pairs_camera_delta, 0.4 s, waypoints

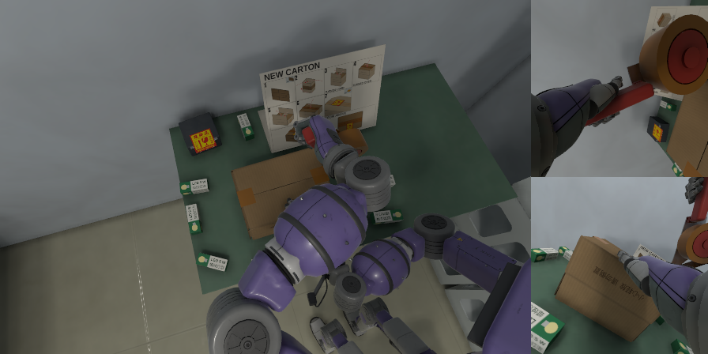R 98 165 844, -24 -4 97, -33 -94 -12, 29, tips 56 104 74, 28 142 99, 16 153 101, -18 145 96. L 65 -77 647, -65 5 76, -13 97 -18, 0, tips 55 -100 77, 21 -36 75, 5 -38 70, -12 -41 65. Base. Camera 987, 0 -35 -94

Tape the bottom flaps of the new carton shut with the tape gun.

R: position x=+1 y=+6 z=+14 rotation rx=+0.0 ry=+0.2 rz=-0.5 grip=-12 thumb thumb_x=+0 thumb_y=+0 thumb_z=+0 index index_x=-1 index_y=+2 index_z=-3 middle middle_x=-11 middle_y=-2 middle_z=+2 ring ring_x=+0 ring_y=+0 ring_z=+1 | L: position x=-2 y=+7 z=+10 rotation rx=+0.6 ry=+2.1 rz=-1.3 thumb thumb_x=+10 thumb_y=+5 thumb_z=+2 index index_x=+1 index_y=-1 index_z=-7 middle middle_x=+0 middle_y=-3 middle_z=-8 ring ring_x=+0 ring_y=-2 ring_z=-5 | base forward=+0 left=+0 turn_left=+0.0
